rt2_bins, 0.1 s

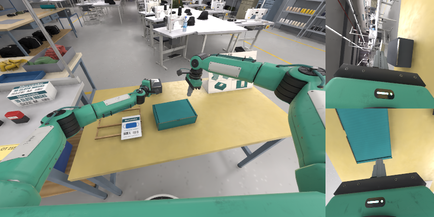R 702 -193 163, -2 9 -100, 98 21 0, 0. L 864 39 151, 92 -36 -13, -13 3 -99, 0. Base. Camera 137 -4 635, 69 -3 -73, -4 -100 0

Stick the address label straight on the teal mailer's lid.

0 128 128 128 128 128 128 255 118 121 132 128 128 128 255 128 128 128
